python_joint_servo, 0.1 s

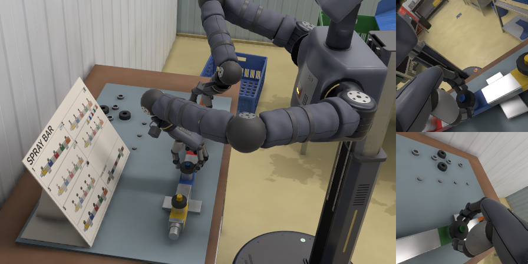R joints 108 24 -114 127 80 -101 158, 414 -135 107, 0 0 -100, 53 -85 0, 34, tips 14 22 124, 24 71 125, 6 72 125, -10 43 56, -22 41 51. L joints 96 22 -104 76 122 -108 -139, 487 141 108, 0 -1 -100, 97 -22 0, 34, tips 16 -20 124, 24 -68 125, 6 -69 125, -10 -43 56, -22 -42 51. Torso joints 689. Camera 665 1330 1063, -14 -81 -57, -99 13 5
right.servo_j([1.893, 0.419, -1.984, 2.209, 1.396, -1.769, 2.750])
right.gripper.move(0.034)
right.move_thumb(0.014, 0.022, 0.124)
right.move_index(0.024, 0.071, 0.125)
right.move_middle(0.006, 0.072, 0.125)
right.move_ring(-0.010, 0.043, 0.056)
right.move_little(-0.022, 0.041, 0.051)
left.servo_j([1.669, 0.390, -1.816, 1.323, 2.126, -1.891, -2.431])
left.gripper.move(0.034)
left.move_thumb(0.016, -0.020, 0.124)
left.move_index(0.024, -0.068, 0.125)
left.move_middle(0.006, -0.069, 0.125)
left.move_ring(-0.010, -0.043, 0.056)
left.move_little(-0.022, -0.042, 0.051)
torso.move(0.689)

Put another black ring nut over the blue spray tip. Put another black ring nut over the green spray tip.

right.servo_j([1.963, 0.320, -2.067, 2.071, 1.646, -1.723, 2.978])
right.gripper.move(0.019)
right.move_thumb(0.017, 0.044, 0.118)
right.move_index(0.023, 0.060, 0.122)
right.move_middle(0.006, 0.062, 0.121)
right.move_ring(-0.010, 0.044, 0.055)
right.move_little(-0.021, 0.041, 0.052)
left.servo_j([1.718, 0.333, -1.891, 1.369, 2.038, -1.926, -2.691])
left.gripper.move(0.020)
left.move_thumb(0.016, -0.042, 0.119)
left.move_index(0.022, -0.059, 0.123)
left.move_middle(0.005, -0.058, 0.120)
left.move_ring(-0.011, -0.042, 0.056)
torso.move(0.690)
